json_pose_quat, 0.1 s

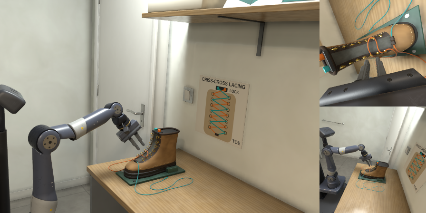R 529 30 138, 58 -18 -80, -81 1 -59, 20. Base. Camera -205 -1167 642, 56 80 -21, 83 -56 6
{"arm": {"position": [0.529, 0.030, 0.138], "rotation": [0.160, -0.647, 0.692, -0.276], "gripper": 0.020}, "base": [0.000, 0.000, 0.000]}

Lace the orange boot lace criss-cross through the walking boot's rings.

{"arm": {"position": [0.530, 0.034, 0.132], "rotation": [0.092, -0.659, 0.675, -0.318], "gripper": 0.028}}
